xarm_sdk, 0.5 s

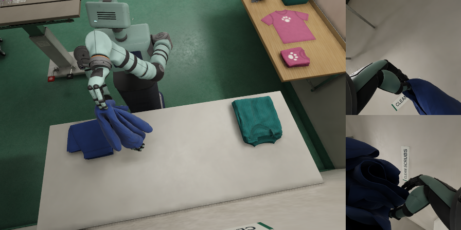R 604 34 347, -21 73 65, 98 16 14, 60, tips 13 3 105, 18 75 106, 3 76 105. L 576 -13 694, 71 0 -71, -71 0 -71, 0, tips 13 -29 105, 18 -41 105, 3 -41 107. Base. Camera 823 171 1147, -37 6 -93, 16 99 0
right.set_servo_cartesian([603.7, 33.8, 347.4, 12.0, -48.0, -89.8])
right.set_gripper_position(631)
right.move_thumb(12.8, 3.1, 104.9)
right.move_index(17.7, 75.4, 105.5)
right.move_middle(3.3, 75.8, 105.2)
left.set_servo_cartesian([575.9, -13.4, 693.8, -134.9, -0.1, -89.7])
left.set_gripper_position(0)
left.move_thumb(13.4, -29.1, 105.1)
left.move_index(17.9, -40.8, 105.1)
left.move_middle(3.0, -40.8, 106.7)
base.move(0.0, 0.0, 0.0)

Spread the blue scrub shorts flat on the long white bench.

right.set_servo_cartesian([603.5, 34.4, 348.7, 12.1, -48.0, -89.9])
right.set_gripper_position(551)
right.move_thumb(12.8, 6.1, 104.9)
right.move_index(17.7, 71.4, 105.5)
right.move_middle(3.3, 70.7, 105.2)
left.set_servo_cartesian([575.2, -13.1, 694.7, -134.9, -0.1, -89.7])
left.move_thumb(18.5, -70.0, 79.7)
left.move_index(13.9, -14.1, 88.1)
left.move_middle(5.3, -23.9, 95.8)
base.move(0.0, 0.1, 0.0)
